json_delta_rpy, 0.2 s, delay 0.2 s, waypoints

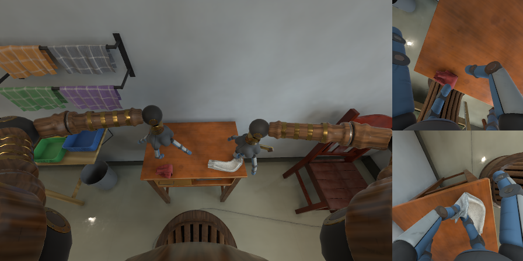R 499 -263 58, 6 3 -100, -47 89 0, 1, tips 0 -4 179, 115 0 177, 0 16 180, -116 0 177. L 513 170 112, 0 0 -100, 97 -23 0, 56, tips 0 38 179, 145 0 158, 0 -38 179, -144 0 159. Base. Head 0 54. Camera 101 -10 862, 58 0 -81, 0 -100 -1

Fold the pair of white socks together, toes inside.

{"right": {"position": {"x": -12.4, "y": 21.2, "z": 0.2}, "rotation": {"roll": -10.9, "pitch": -4.6, "yaw": -2.5}, "thumb": {"thumb_x": 0.0, "thumb_y": 10.4, "thumb_z": -6.7}, "index": {"index_x": 0.7, "index_y": 0.0, "index_z": -0.1}, "middle": {"middle_x": -0.2, "middle_y": -18.2, "middle_z": -10.2}, "ring": {"ring_x": 0.4, "ring_y": 0.0, "ring_z": 0.2}}, "left": {"position": {"x": -0.4, "y": -0.3, "z": 0.3}, "rotation": {"roll": 0.1, "pitch": 0.5, "yaw": 0.3}, "thumb": {"thumb_x": 0.0, "thumb_y": -0.2, "thumb_z": 0.6}, "index": {"index_x": 0.7, "index_y": 0.0, "index_z": -0.4}, "middle": {"middle_x": 0.0, "middle_y": -0.3, "middle_z": 0.1}, "ring": {"ring_x": -2.2, "ring_y": 0.0, "ring_z": -1.6}}, "base": {"forward": 0.3, "left": 0.3, "turn_left": 0.0}}
